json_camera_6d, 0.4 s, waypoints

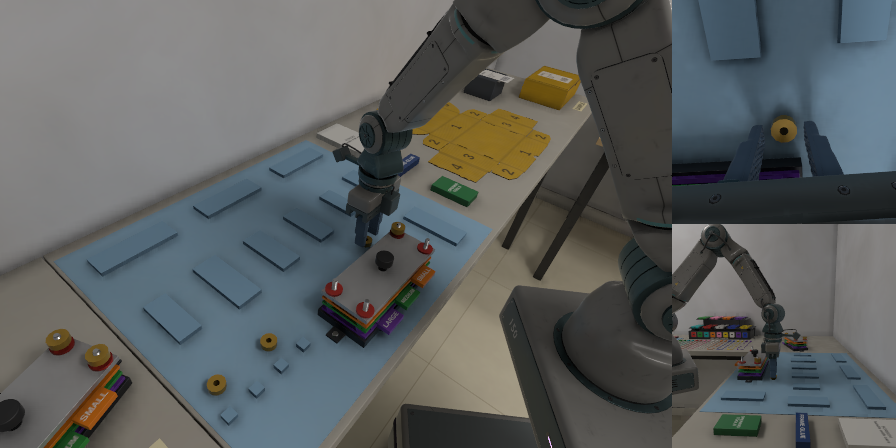R 62 20 794, -8 77 63, 60 -47 65, 37. Base. Camera 543, 9 -77 -63
{"arm": {"position": [0.062, 0.020, 0.794], "rotation": [-0.794, -0.435, 0.425, 0.602, -0.467, 0.647], "gripper": 0.037}, "base": [0.000, 0.000, 0.000]}

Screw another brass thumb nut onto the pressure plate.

{"arm": {"position": [0.061, 0.031, 0.803], "rotation": [-0.796, -0.434, 0.422, 0.600, -0.468, 0.649], "gripper": 0.037}, "base": [0.000, 0.000, 0.000]}
